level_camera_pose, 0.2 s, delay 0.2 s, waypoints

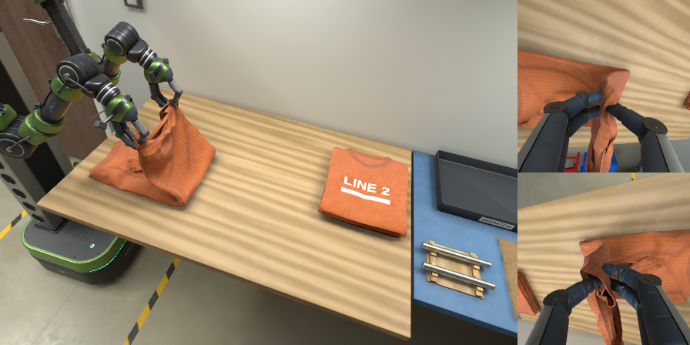R -314 622 695, 23 97 -6, -91 24 34, 0, tips 0 -6 142, 12 6 144, -12 7 145. L -259 622 898, 23 97 -6, 95 -24 -18, 0, tips 0 9 142, 12 -9 144, -12 -9 144. Base. Camera 843, 4 72 69, 100 -6 0
R422655424523597494409524534000t500500500i500500500m500500500 L435655475523597494595476482000t500500500i500500500m500500500 B500500500

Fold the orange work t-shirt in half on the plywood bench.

R422656423522597494409523534000t500515492i500489495m500489494 L435656475523597494595476482000t500485492i500512495m500511495 B466499500
